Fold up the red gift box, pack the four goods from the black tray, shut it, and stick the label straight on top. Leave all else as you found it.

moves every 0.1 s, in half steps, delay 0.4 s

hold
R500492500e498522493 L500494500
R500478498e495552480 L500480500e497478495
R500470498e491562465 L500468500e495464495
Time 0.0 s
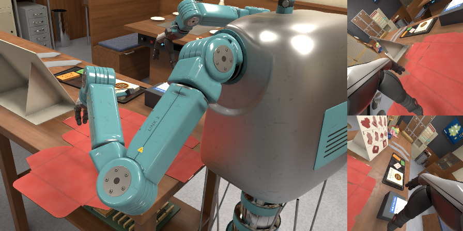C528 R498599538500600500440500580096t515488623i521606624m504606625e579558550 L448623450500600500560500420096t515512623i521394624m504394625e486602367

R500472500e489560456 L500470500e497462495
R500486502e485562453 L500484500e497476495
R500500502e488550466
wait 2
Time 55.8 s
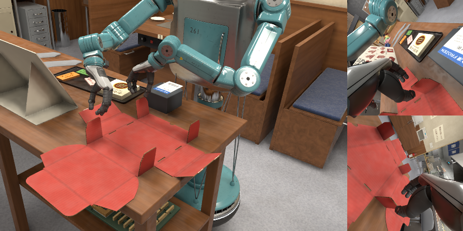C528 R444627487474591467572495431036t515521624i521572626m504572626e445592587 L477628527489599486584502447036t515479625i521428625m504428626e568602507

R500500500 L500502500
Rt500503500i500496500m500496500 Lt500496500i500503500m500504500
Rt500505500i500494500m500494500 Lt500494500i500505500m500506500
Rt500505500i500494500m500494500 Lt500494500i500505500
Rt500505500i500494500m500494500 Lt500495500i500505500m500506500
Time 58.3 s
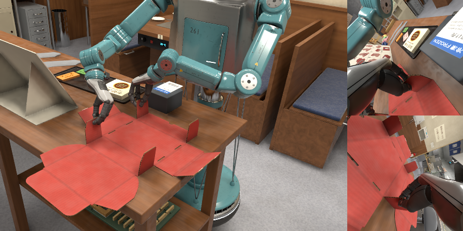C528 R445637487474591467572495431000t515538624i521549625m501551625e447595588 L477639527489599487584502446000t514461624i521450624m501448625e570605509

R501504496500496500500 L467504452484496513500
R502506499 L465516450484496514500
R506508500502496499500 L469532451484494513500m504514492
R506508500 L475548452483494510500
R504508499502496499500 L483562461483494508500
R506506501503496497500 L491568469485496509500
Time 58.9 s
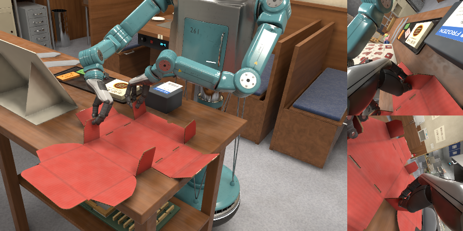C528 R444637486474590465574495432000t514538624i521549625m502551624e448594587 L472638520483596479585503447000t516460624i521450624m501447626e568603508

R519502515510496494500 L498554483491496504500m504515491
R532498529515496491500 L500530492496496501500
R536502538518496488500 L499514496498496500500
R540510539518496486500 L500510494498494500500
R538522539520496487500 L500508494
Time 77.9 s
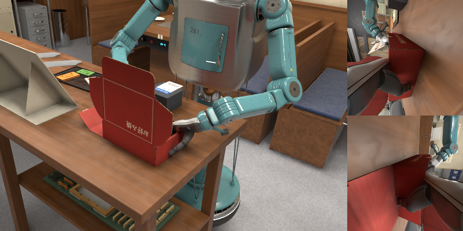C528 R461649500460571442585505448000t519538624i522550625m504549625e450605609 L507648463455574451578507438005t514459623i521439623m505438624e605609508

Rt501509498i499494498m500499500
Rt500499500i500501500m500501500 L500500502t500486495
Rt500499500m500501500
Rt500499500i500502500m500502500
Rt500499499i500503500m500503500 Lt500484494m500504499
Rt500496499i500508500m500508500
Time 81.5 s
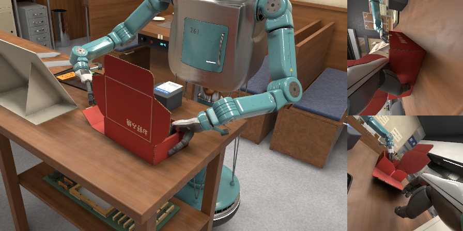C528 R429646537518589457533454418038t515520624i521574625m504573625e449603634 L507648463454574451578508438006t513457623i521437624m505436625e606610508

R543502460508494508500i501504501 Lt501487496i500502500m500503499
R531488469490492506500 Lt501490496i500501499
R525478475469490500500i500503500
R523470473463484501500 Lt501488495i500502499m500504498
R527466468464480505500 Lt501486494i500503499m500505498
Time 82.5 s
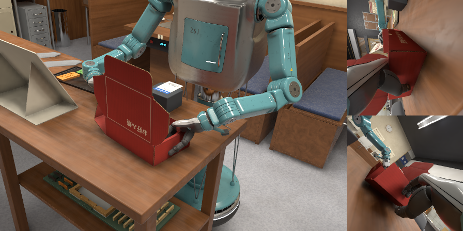C528 R448639520526566430540426446037t515520624i521572625m504573625e462614621 L507648463454574451578507438005t512458623i521439623m504438625e606609508

R541500455485480525500i500499500
R531504467497488534500i500498500 Lt501487495i500502499m500505498
R519506482508498541500i500497500e482492512 Lt501490496i500501500
R512514493511506544500i500497500 Lt501488495i500502499
R512522495509512544500i500496500 Lt502486494i499504499
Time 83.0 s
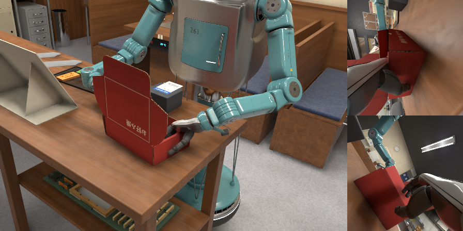C528 R457634509532555423557424469040t515520624i521577626m504573625e463614610 L507648463454574451578508438005t512458623i521439624m504437625e606610508

R512528495512518540500 Lt502484494i499505499m500506498
R509526496515524537500i501496500
R509524498518528534500i501496500 Lt502487495i500503499
R511522497519530532500 Lt501490496i500501500m500505498
R510522494519530532500e533516498
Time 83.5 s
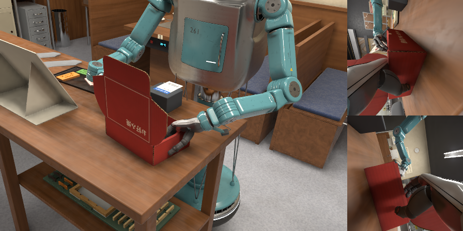C528 R463638504508567426582453466039t515520624i521575626m504573625e460613613 L507648463454574452578508438005t512458623i521439624m504437625e606609508

R508518494517528531500t500502500m500498500
R501512496512518519500t500504500m500496500 Lt502489496i500503499m500506498
R496506499t500504500m500496500
R492504500500500500500t500504500m500496500
R492504500498498500500t500504500m500496500
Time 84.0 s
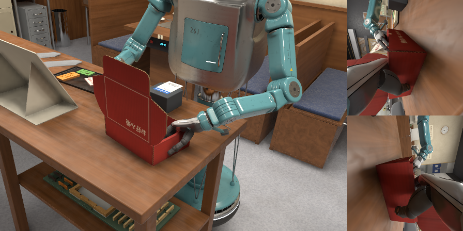C528 R464644503470574440579485441038t515520624i521573626m504573625e466616615 L507648463454574452578508438005t512458623i520438624m504437625e605609508

R492504500498498500500t500504500i499499499m500496500
R492502500498498500500t500504500m500496500
R492502498498498500500t500504500m500501500 Lt502488495i500504499m500507497
R492504500499498498500t500504500i501500500 Lt502486494i500505498
R494504500t500499500m500499499 Lt502484493i500506498m501508497
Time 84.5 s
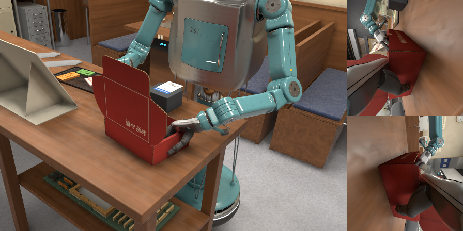C528 R463645503463574444577490437029t515526624i522573626m504567625e466616614 L507648463454574451578508438005t512458623i521438624m504437625e605609508

R494506500498498500500t501510497i500492499m500493498
R493510502497494497500t502522492i499483496m500489497
R491514504495492495500t503530487i499478494m500487496 Lm500508497
R493524504
R496534501500502500500t505525489m500487495 Lt502487495i500504499m500507498
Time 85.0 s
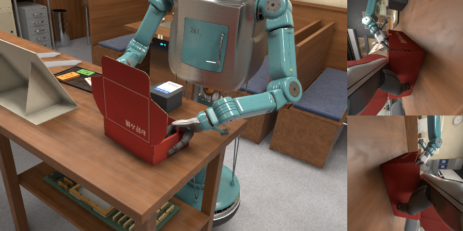C528 R462646503465574442578489438027t515530624i522574625m504569625e465615614 L507648463454574451578507438005t512457623i521438624m504437625e605609508

R500536500505506505500 Lt502490497i500502500m500506498
R500536498508508508500t505524490i499486495m501491497 Lt502488495i500503499
R500536498508506510500 Lt502486494i499505498m500507497
R503532497507506512500 Lt501489496i499502499m500506498
R503518497t507520491m500495498
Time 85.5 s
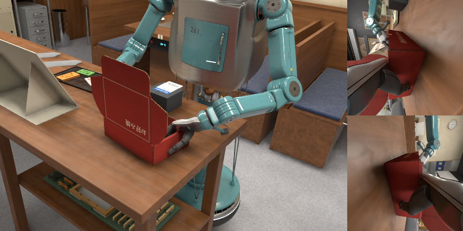C528 R461647503468573439579485440012t513537622i522565624m504563624e463614615 L507647463454574451578507438005t512457623i521438624m505437625e605609508

R503504497499498504500 Li500502500
R501500496496496501500 Lt502488496
Rt507523490i499489496m500491497
hold
Ri499488496m500490497
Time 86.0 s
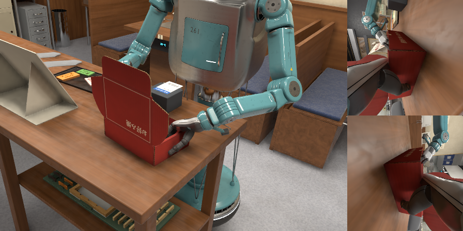C528 R460648504460575448575494434003t511541620i521559622m505560623e467616613 L507648463454574451578507438005t512458623i520438624m505437625e606609509

hold
R502502499496496499500t506519492i500490497m500491497 Lt501487495
R502500500493492496500t505517494i500492498m500492497 Lt502485494i500504499m500506498
R500506502491490494500t505515494i500494498m500493497 Lt502484493i500505498m500507497
R500520502491490494500t505514495i500495498m500494498 Lt502483493
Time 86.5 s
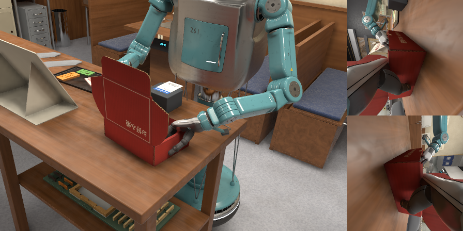C528 R460648503460575447575494434003t511541621i520559623m504560624e467616614 L507648463454574451578507438005t512458624i521438624m505437625e606609508

R500528502493490494500i500497498m500495498 Lt502485494i500504499
R500534502495492497500t505514495 Lt502483493i500505499
R497538503t506514495m501496498
R499538504 Lt503483493
R501540502503496505500t506513496i500499500
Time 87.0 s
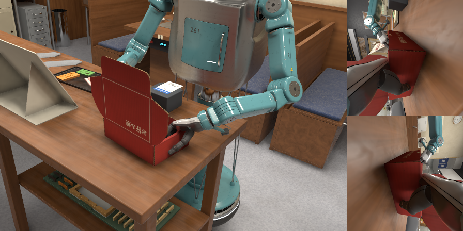C528 R461648503466574442578487438004t511539622i521558623m504558625e464614615 L508647463454574451578508438005t512458623i521439624m505437625e606609508

R504542501507504512500m500497499
R504542501509506513500
hold
R501524502
R499502504495494503500m500496498
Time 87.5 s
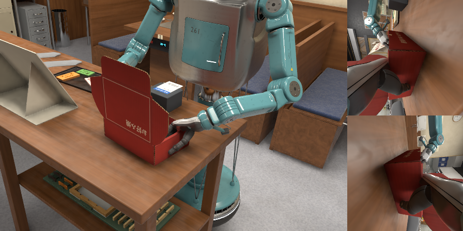C528 R461648503462575446575490434004t511539622i521558623m505559624e466616614 L508648463454574451578507438005t512458624i521439624m505437625e605609508

R500494502493494502500t505513496i500496499m500494498
R502494500 Lt502486494i499503499
Lt502488495i500501499m500505498
R502498500t503509497i499500500m500496498
R502500500498498500500
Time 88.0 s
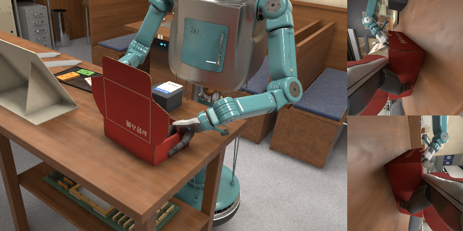C528 R460649503461576447575493434005t512539622i521559623m504559625e466616613 L507648463454574451578508438005t512458623i521439624m505437625e606609508

Rm500496499 Lt502489496m500506498
Rt502509497i500499500
R499500504 L499500504
R488498524498494500500 L495498526500496500500
R477496550498488500500t502510497i500498499m500495498 L491498549500492500500
R469496564498486500500t502511497i500497499 L490498563500490500500t502488495i499503499
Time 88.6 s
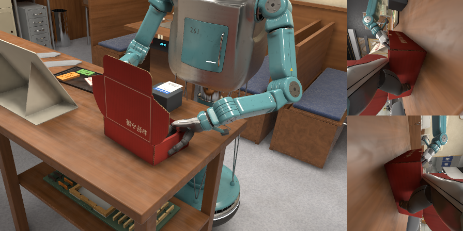C528 R461648504461574446576493435005t513538623i520559623m504559625e466616614 L507648463454574451578508438005t513457623i521438624m505437625e606609508

R467498566500486500500t502512496i500496499m500494497e459472562 L492500564500490500500m500508497
R465504565500486500500t502513495i500494498m501493497e464470559 L492502562500488500500t502488495i499506499
R466506561500486500500t501513495i500492497m501491496e467470556 L493502560500488500500t502487495i500508498m500511496
R475506541 L493502558498488500500
R485504517498496501500t501511496 L497504553498490500500i500509497
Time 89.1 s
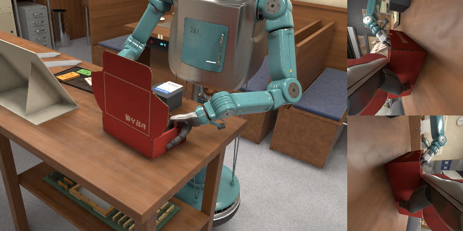C528 R456647513465574443580492441005t513540623i521560624m504560626e458611625 L505647474456574449581508442005t513456623i521436624m505435626e608613516

R493502504498498501500 L498504532500494500500
L498502514500498500500t502490496i500503499m500508497
Rt501513495i499494498 Lt502487495
R500502498 Lt503486494i500504499m500508497
Lt503484493i500505498
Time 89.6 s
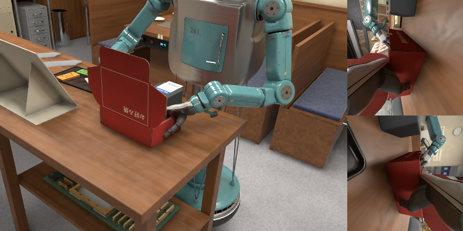C528 R451647523470575440584492447004t513540623i521560624m505560626e453607633 L503648489461574445586508449005t512457623i521438624m505437625e607619529

Rt500507497i500497499m500496498 L498500501t501492497i500503499m500504498
Rt501500500i501500500m500500501 Lt500501500i500499500m501500500
Rt500499500i500501500m500501500 Lt500501500m500499500
Rt500499500i500502500m500502500 Lt500501500i500498500m500498500
Rt500499500i500503500m500503499 Lt500501500i500497500m500498500
Rt500498500i500503500m500503500 Lt500502500i500497500m500497500
Rt500491500i500507501m500506500 Lt501512500i500493501m500495500
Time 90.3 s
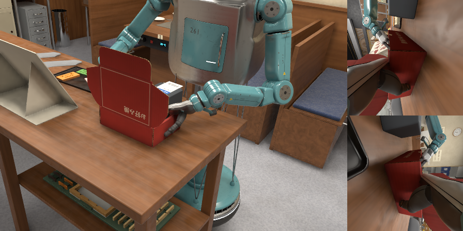C528 R451648523470575441585492447006t513539623i521559624m505560626e453607633 L503648490461574445586508450006t512458623i521438624m505436625e607619529

Rt501490500 Lt502513500m499497500
Ri500504501 Li500496501m499500500
Rt501496501i500500501 Lt502505501i500500501
R506480508502500500500t501499501 L506478508502500499500i500502501
R515440522505500497500 L515440522505502497500i500504500e503500503
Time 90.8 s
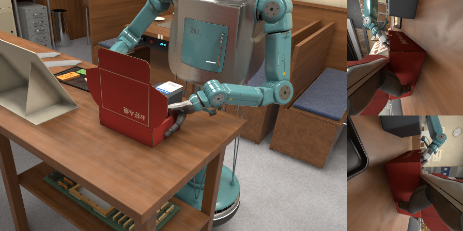C528 R451648523470574440584492447018t513532624i521566624m505565626e453607633 L503648490461574445586508449020t513466624i521432625m505431625e607619529

R525412537510500494500m499500499 L522414537510506492500
R535410550519502488500 L525410548519510484500
R528430542523512481500t500495500i500505500m500505500 L516428541526498486500t500505500i500495500m500495500
R506456524519530474500t500490500i500510500m500510500 L499458529530476495500t500510500i500489500m500490500
R489474510512544470500t500485500i500515500m500515500 L487478519530458504500t500515500i500485500m500485500
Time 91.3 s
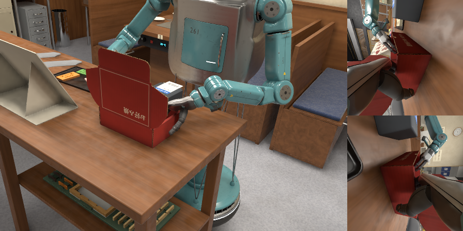C528 R453640526471576442584492447026t515526625i521567625m505567626e450604636 L505640493461576447585508449027t515474625i521432626m504432625e607619529

R484482506508548469500t500484500i500516500m500516500e522520502 L484484514528452505500t500516500i500485500m500485500e470510529
R482484506508548469500m500511500e525522498 L482484514528452505500e477504511
R483488504510550469500 L482486512528452505500e478500507
R483490504509550471500 L482490514528452505500i500498500e475502510
R484492506507548471500 L482492514527452507500e475502508
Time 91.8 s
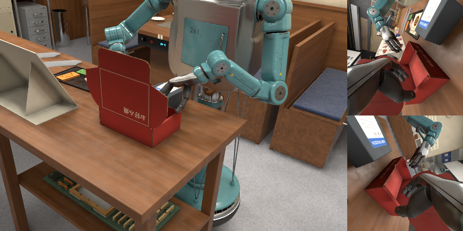C528 R456626535477589461567486427049t515515625i521579626m504579625e450603638 L506627502472588462593515467050t515485625i521420626m504420626e599620531

R483496508507548471500 L482494512527452507500e473502508
R482500506509548471500 L484496513528452505500e472500505
R482502506509548471500 L484498514528452505500e472498505
R482502508509548471500 L484500514528452505500e470496503
R482504508509548471500 L484504513528452505500e471496501
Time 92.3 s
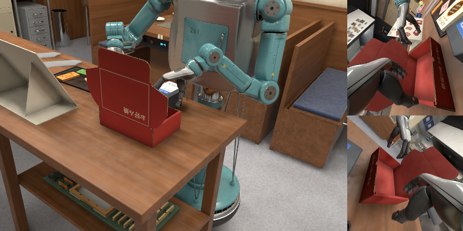C528 R452624537489596476524479405066t515506625i521587626m504587625e457608636 L502624506482595475596522514066t515494625i521413626m504413625e593621533

R482504508507550471500 L484504513527452507500e469496500
R482506508507550471500 L484504513527452507500e469494498
R482506508509548471500 L484504513528452505500e466492495
R486504507508536477500 L484504513528452505500e466492497
R493502502503518488500 L484504513528452505500e463494509
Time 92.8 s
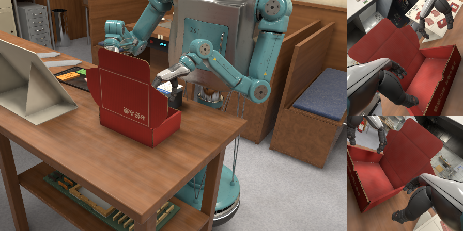C528 R448624539507599486476488404066t515506625i521587626m504587625e463613631 L498624510484598492579517559066t515494625i521413626m504413625e585620534

L489504510521462505500e472496511
L494502507510480502500e486498505
hold
R500500500
hold
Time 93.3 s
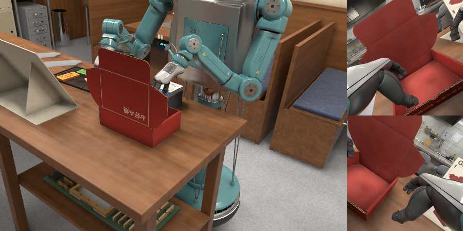C528 R445625541521597487447500415066t515506625i521587626m504587625e466615628 L494625513480598507548504587066t515494625i521413626m504413625e577618534

hold
hold
L502500499
hold
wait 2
B498497500
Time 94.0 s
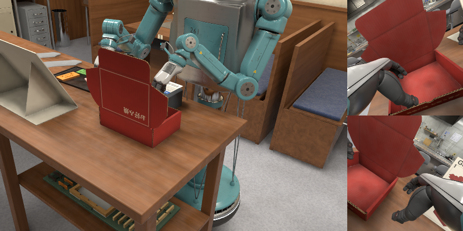C528 R445625540521597487447500415066t515506625i521587626m504587625e466615628 L493625514478597509540500591066t515494625i521413626m504413625e576618535

B493490500
B485479499
R499500504500500500500 B478469498
L499498506 B472460498
B467454498
B465451498
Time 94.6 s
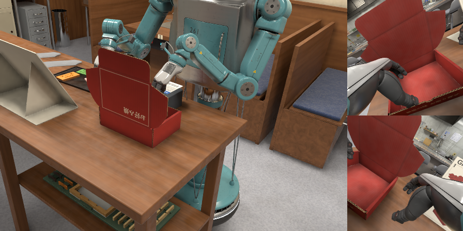C528 R445625542521597487447500415066t515506625i521587626m504587625e465615630 L493625516478597510540500591066t515494625i521413626m504413625e575618537

B465450498
B466452498
B469457498
B474463498
B480471498
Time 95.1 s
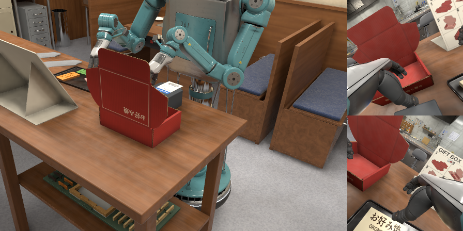C528 R434625572521597487446500416066t515506625i521587626m504587625e454615662 L482625546478597510541500591066t515494625i521413626m504413625e563618568

B487482499
B494493500
hold
hold
hold
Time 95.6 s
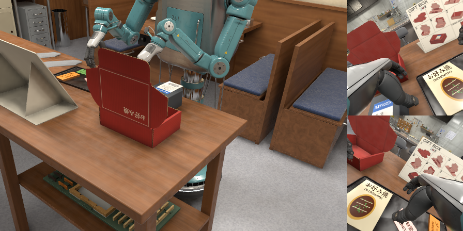C528 R425625596521597486446500416066t515506625i521587626m504587625e447615682 L473625569478597510542500591066t515494625i521413626m504413625e556618588

hold
hold
hold
R505524497501500502500 L493522502499500498500e505500489
R510548492503500505500 L488546507e509498480
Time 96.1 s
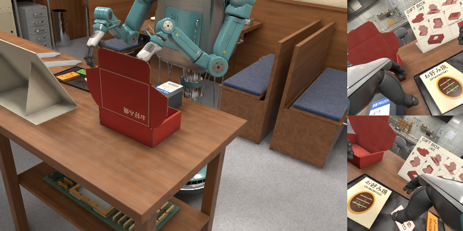C528 R424625598521597487446500416066t515506625i521587626m504587625e446615684 L472625571478597510542500591066t515494625i521413626m504413625e555618590

R513558491503500505500 L486556507499500496500e509500488
R513556491503500505500 L486556507499500496500
R512558493503502505500 L485556509497502495500
R514558493505502505500 L485556509497502495500
R515558491504500507500 L485556509496500493500
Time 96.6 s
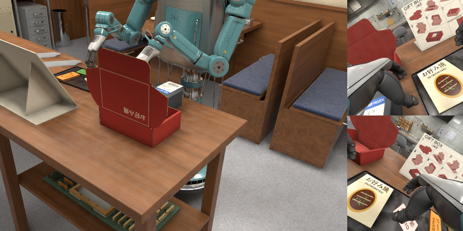C528 R426632597519597488446500416066t515506625i521587626m504587625e448616685 L471631572480597509542500591066t515494625i521413626m504413625e556618588

R515554491504500509500 L483550508496500491500e485494494
R514534493 L483532508e484492483
R515512491501500502500 L486512507e486492484
R513502491 L487506511e486492490
R512500493 L485504509e486492490
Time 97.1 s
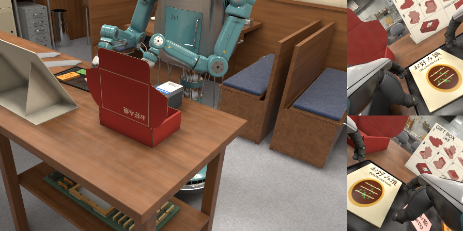C528 R429648595513599492445500416066t515506625i521587626m504587625e456619686 L466647574487599506543500590066t515494625i521413626m504413625e555618589

R512500495 L490498508t502498500i500502500m501501500
Rt503500500 Lt503493500i501505500m500503500
Ri502500500 Lt504488500i502508500m500504500
Rt505499500
Rt506499500i503500500 Lt504494500i502505500m500501500
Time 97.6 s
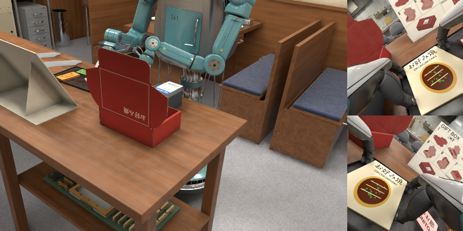C528 R432650593511599493445500417066t512507625i519588625m504588625e458619685 L464649575488599505542500591066t512494625i519413625m504413625e552616586

R507490496 L494488507t503501500i502502500m500498500e492496492
R507472496t507499500i504500500 L494470507t503504500i502501500e487490478
R508446494 L493442504t503504500i502500500e480484474
R508422494t507500500i504500500 L495420505t504504500m500499500e472476466
R507408496t507500500 L494406507i502499500m500499500e463468460
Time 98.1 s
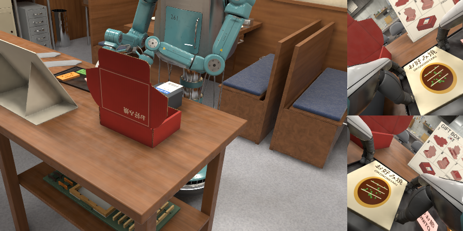C528 R432650593511599493445500417066t512507624i519587625m504588625e459619685 L464649575488599506542500591055t512486624i519415625m504416625e552616586

R507402496t508500500 L494402507t504504500e459460452
R507424496 L494422507m500499500e463466466
R509460496 L494458507t504504500e479482484
L494486509
Rt508500500
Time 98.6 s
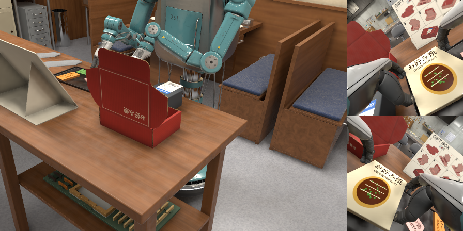C528 R432633593511599493445500417066t514506624i521587625m504588625e454619681 L464632575488599505542500591059t511488624i519415625m504414625e548612578

hold
B500501501
Rt508501501 Lt504504501 B501504511
B502510527
B503515544
Ri502501501 Lt504504500i503498500 B504519554
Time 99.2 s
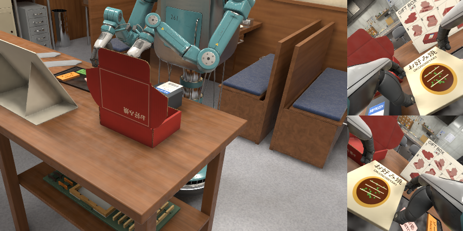C528 R432626593511599493445500417066t514506624i521587625m504588625e451618677 L464625575488599506541500591059t511489624i519415625m504413625e544608573

Rt509501500 B504520556
B503517550
Rt505500500i501501500 B502512536
Rt502505500i500498500m500498500 B501506517
Rt501510500i500494500m500496500
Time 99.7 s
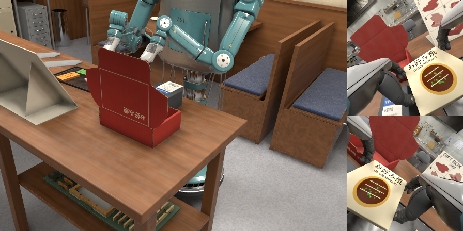C528 R449626571512599495459500409066t515506625i521588626m504588625e454618657 L483625558487599504526500597060t511489624i519414625m504413625e562608569

Rt502512500i501493500m500496500
Rt503508500m500498500
Rt503502500i502497500
Rt503497500i502499500m500502500
Rt503496500
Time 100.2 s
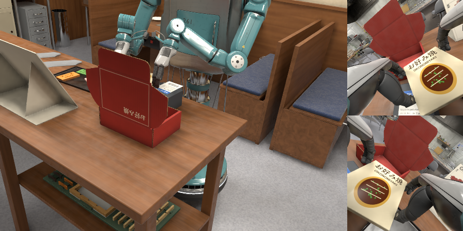C528 R456626563512599495465500406057t512512624i519586626m504584625e456618649 L492625553487599503520500598061t511490624i519414625m504413625e570608569

Rt503496500i502500500
Rt503496500i502501500m500501500
Rt503496500m500501500
Rt503496500
R512496485499500498500 L494494490500504502500
R523494450499506498500t503496500i502502500 L493492455500512502500
R532492417499512498500 L493490424501518502500
R534492401499516498500i503502500m500501500e511486410 L490490409501522502500
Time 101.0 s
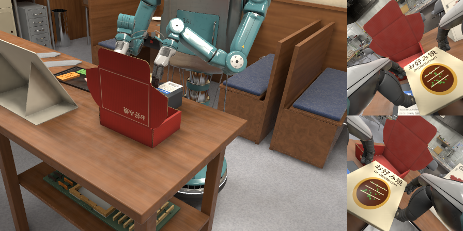C528 R457626563512599495465500406059t512512624i519585626m504586625e456618649 L492625553487599503520500598062t511491624i519414625m504413625e570608569

R532494399499518498500e496474410 L488492410501522504500
R531494396497520497500e485464412 L485492414501524504500
R533494395497520497500e482456411 L484492416501524504500
R534496393497518497500e484448411 L484492416501526504500
R533512403497514497500e486448424 L482494419501526504500
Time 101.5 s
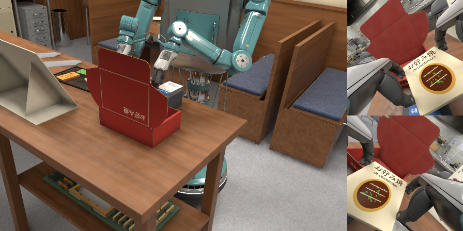C528 R460625547512599495454501411059t508511623i517585625m504587625e458615631 L493624535488599504530500596062t510490624i517413625m504413625e575603560

R529540427e492464452 L479496422499524506500
R525568453494502499500e507490481 L480512435499522506500
R521586474e518510501 L482544456
R518580486 L487574478
R514552493 L489590495
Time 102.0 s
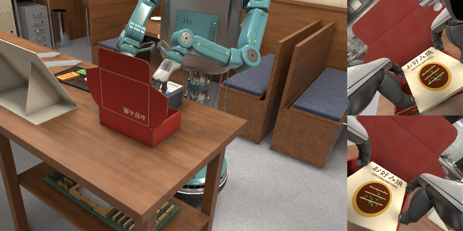C528 R463627525511599493440501420060t503511623i517584625m504587625e453605614 L494624511489599506542499591064t510489624i514409624m503412625e577596552

R512526495 L488582505
R514516495 L489556510
R516514494 L487532511
L487522511
R514500495499496498500 L485516511
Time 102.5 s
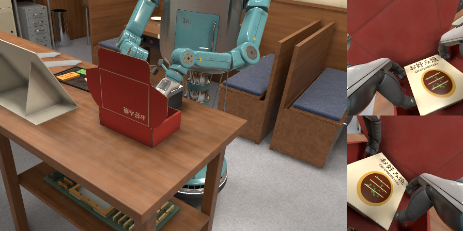C528 R464647520511599492438501422063t512509624i517588625m504587625e456606614 L493640499489599506550500587065t509493624i518413625m504413625e575595553

hold
L482498512
hold
hold
R509498498i502499500 L490496508i502501501
